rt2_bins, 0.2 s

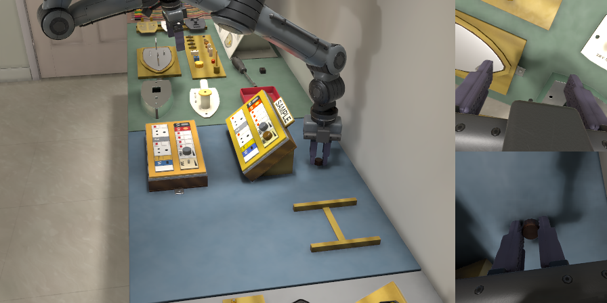R 583 -253 16, 0 0 -100, 95 -32 0, 21. L 292 357 151, 10 14 -99, 14 -98 -12, 94. Base. Camera 80 -1340 789, 19 82 -54, 97 -23 0

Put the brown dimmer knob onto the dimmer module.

0 128 128 139 128 128 128 227 128 128 128 128 128 128 1 128 128 128
